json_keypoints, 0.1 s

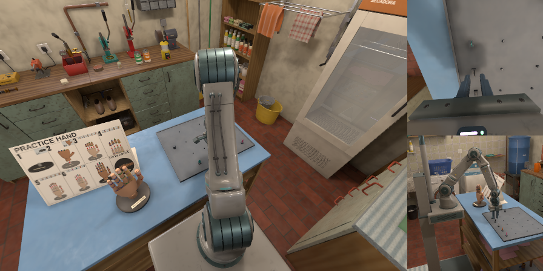R 427 -200 59, 0 -1 -100, 100 -2 0, 22. Base. Camera -9 109 776, 58 -35 -74, -51 -86 0
{"arm": {"points": [426.7, -199.6, 179.3, 405.9, -199.9, 59.3, 447.9, -200.7, 59.4]}, "base": [0.0, 0.0, 0.000]}

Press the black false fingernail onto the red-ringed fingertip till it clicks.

{"arm": {"points": [425.2, -196.8, 158.2, 404.0, -197.4, 38.3, 445.9, -198.3, 38.2]}, "base": [0.0, 0.1, 0.000]}
